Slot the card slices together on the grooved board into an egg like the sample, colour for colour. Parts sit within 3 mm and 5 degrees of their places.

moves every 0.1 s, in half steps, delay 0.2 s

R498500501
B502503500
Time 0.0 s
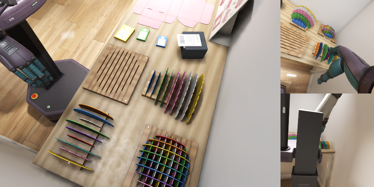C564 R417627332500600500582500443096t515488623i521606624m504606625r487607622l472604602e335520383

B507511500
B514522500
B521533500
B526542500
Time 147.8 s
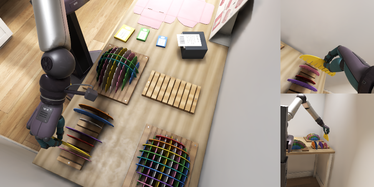C564 R445632282494598483463482409000t516542624i523554625m507554625r490542557l478541552e444533391

R551470639
R552478640e508450598
R552486640e504458596
R552492640502500499500e497462591
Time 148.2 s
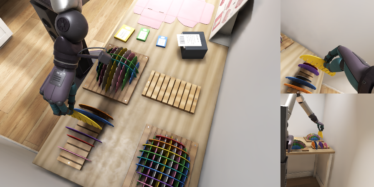C564 R453625304494599484464483408000t516542624i523554625m507554625r490543556l478542551e446523408

R552498640e489468584
R552500640e484472575
R552504640503500501500e480476568
R553506640e479480562
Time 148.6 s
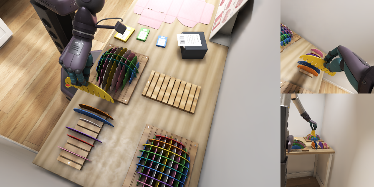C564 R462624327494599484464483408000t516542624i523554625m507554625r490543556l478542551e445517423

R552510640e481484553
R553514640502498499500e485488547
R551518639e492490539
R550526637
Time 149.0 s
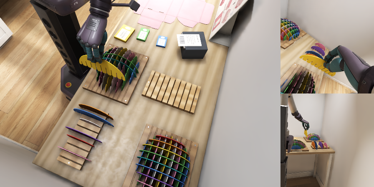C564 R470625350494599485464484408000t516542624i523554625m507554625r490543556l478542551e442514432

R548538633503500501500
R542550614
R531558586
R517552552502500499500
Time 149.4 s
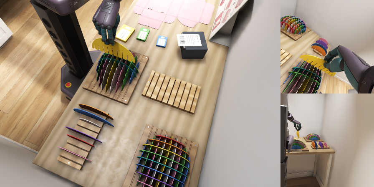C564 R479629372494599485464484408000t516542624i523554625m507554625r490543556l478542551e444514436

R507534526m499492496
hold
hold
hold
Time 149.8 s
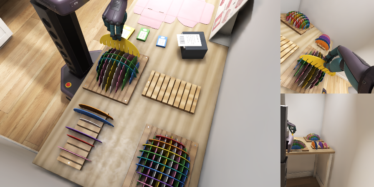C564 R482637381494599486464485408000t516542624i523554625m507554625r490543556l478542551e450516436

hold
hold
hold
R496500497
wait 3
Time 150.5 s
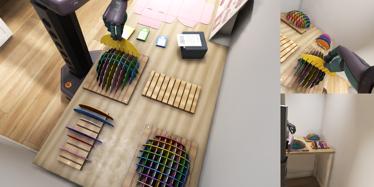C564 R482637381494599486464485408000t516542624i523554625m507554625r490543556l478542551e450516436

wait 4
R496504497505498497500
R495512496508494493500
R494520497
R495528498
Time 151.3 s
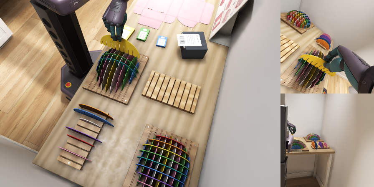C564 R482638381496599488465487407000t516542624i523554625m507554625r490543556l478542551e450516436

R497536499
R498544501
R498548501
R498552501
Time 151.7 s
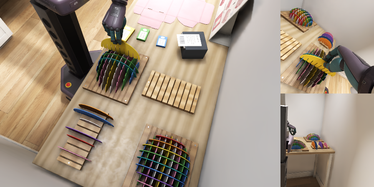C564 R482644381497599489466489407000t516542624i523554625m507554625r490543556l478542551e454518434

R497554499
R497552499
R497538499
hold
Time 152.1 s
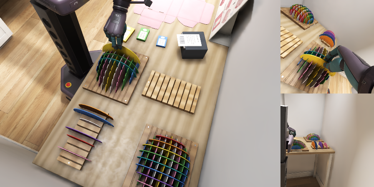C564 R482652381497599489466489406000t516542624i523554625m507554625r490543556l478542551e462523432

hold
hold
hold
Rt501507498i500497499m499496499
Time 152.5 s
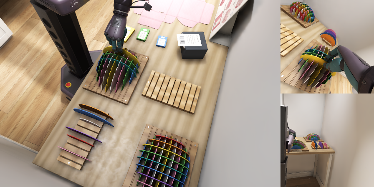C564 R482655381497599489466489406000t516541624i523554625m507554625r490543556l478542551e465524432

R497498499t501500500i500499500m500499500
Rt500498500i500502500m500502500
Rt500497500i500503500m500504500
hold
Ri500502500m500502500
Rt500498500i499500500r500499502l500499501
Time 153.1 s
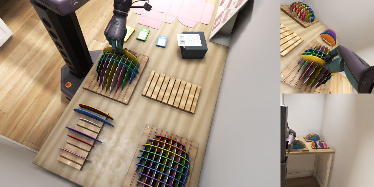C564 R482655381497599489466489406004t516538625i524557625m507557625r490543556l478542551e465524432

Ri500499500r500498506l501498505
R497496499t499499500i501500500r500498504l500498504
R497494499i501500500r500497504l501498506
R496486500r500498504e492494511
R491480505498502501500m499500500l501499504e485490515
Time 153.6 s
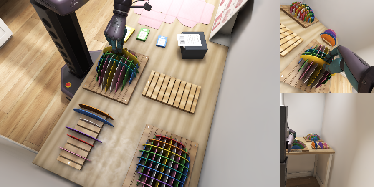C564 R482655381497599489466489406006t515537625i524557625m507557625r490541560l478540555e464524432

R486474508495504503500
R479472511489506506500r500500502
R479478511489506506500
Rr500501501
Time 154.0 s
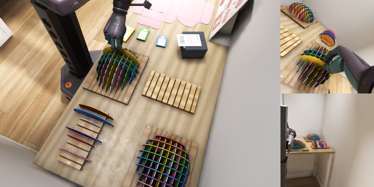C564 R481651381496599488465487407006t515536625i524557625m506557625r490539564l479539559e462522434

R491494505r500501501
hold
Rt500506500i500495500m500496500
R497500499
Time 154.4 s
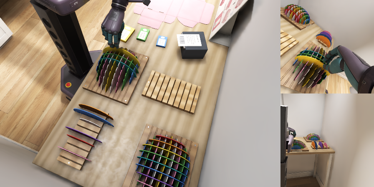C564 R479649382494599484464483408006t515536625i524557625m506557625r490540566l479539559e461522436

Rt500506500i500495500m500495500
Rt500502500m500498500
Rt500505498i499498499m500499499
R497500499t501510496i498495498m500497498r500500497l500500498
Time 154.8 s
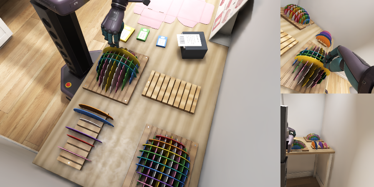C564 R479649383494599484464483408000t515542625i524552626m506553625r490540566l479539559e461522436

R497506499t501513496i498494498m500495498l501500497
R497516499t501504499i500498500m500499500r500500497
R497526499i500498499r500500497l501500497
R497536499m500499499
R498540501t501506498i499497499m500498499r500501498l500501499
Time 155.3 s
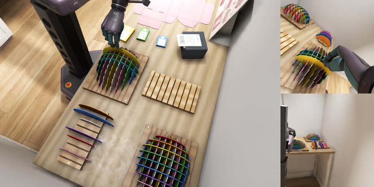C564 R479651382494599484464483408000t515544624i524552626m506553625r490540563l479539557e463523435

R498540501t501507498i499496499m500497499l500501499
R498530501
Rr499501499l500501499
R496508500
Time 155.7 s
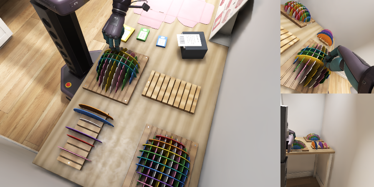C564 R479657382494598484463483409000t515544624i524552626m506553625r491541560l479540555e470527434

hold
hold
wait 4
R494476494
R493448483t500502499i499498499m500499499r500500501l501500501
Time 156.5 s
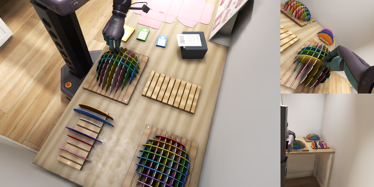C564 R479657382494598484463483409000t515545624i524552626m506552625r490541560l479541554e470528434

R483426452t500496500i500504500m500503500r500500502l500500502
R469426419t500491500i500508501m500506500l501498503
R460442390t500491500i500507500r500500502l501498503
R456460374i500504499r500500502l500498503
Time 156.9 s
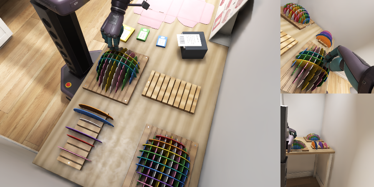C564 R477648376494599484464483408000t515542624i524555626m506555625r490541561l479540556e460522433

R455476367r500500502l500500502
R454486366r500500502
R453492364498500501500r500500502l500501501e511518446
R453498364e516524441
